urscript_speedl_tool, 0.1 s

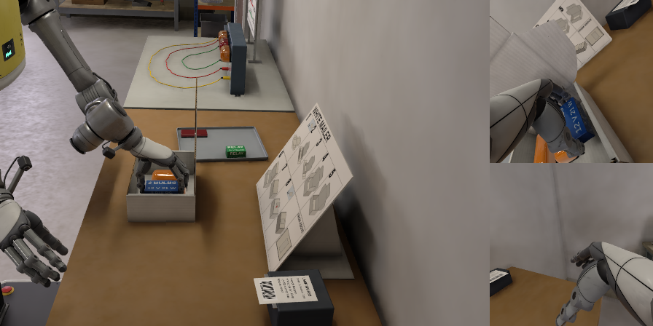R -306 623 801, 74 67 -6, 19 -30 -94, 104, tips 9 -10 133, 25 112 135, 7 113 135, -11 113 131. L -177 707 1209, 6 99 11, -99 7 -7, 80, tips 11 -2 134, 25 -98 135, 7 -99 136, -11 -99 131. Base. Camera 779, 2 46 89, 100 -5 0

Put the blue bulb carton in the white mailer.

speedl(in_tool([0.000, 0.000, 0.000, 0.00, 0.00, 0.00]), a=5) # right
rq_move(0) # right
set_thumb([0.000, 0.000, 0.000]) # right
set_index([0.000, 0.000, 0.000]) # right
set_middle([0.000, 0.000, 0.000]) # right
set_ring([0.000, 0.000, 0.000]) # right
speedl(in_tool([0.017, 0.012, 0.143, 0.00, 0.00, 0.00]), a=5) # left
rq_move(96) # left
set_thumb([0.000, 0.010, 0.000]) # left
set_index([0.000, 0.000, 0.000]) # left
set_middle([0.000, 0.000, 0.000]) # left
set_ring([0.009, -0.001, 0.007]) # left
set_base([0.000, 0.000, 0.00])
